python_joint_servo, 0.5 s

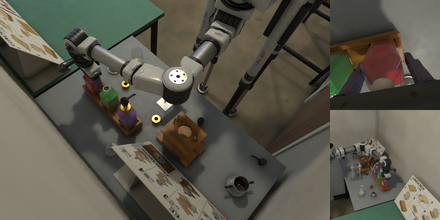R joints -16 93 92 95 88 88 102, 700 -282 93, 1 0 -100, -2 -100 -1, 72. Torso joints 630. Base. Camera 907 269 899, -36 -27 -89, -69 72 6
arm.servo_j([-0.274, 1.620, 1.600, 1.654, 1.531, 1.542, 1.780])
arm.gripper.move(0.072)
torso.move(0.630)
base.move(0.000, 0.000, 0.000)

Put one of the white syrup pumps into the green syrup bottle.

arm.servo_j([-0.272, 1.692, 1.527, 1.638, 1.452, 1.611, 1.788])
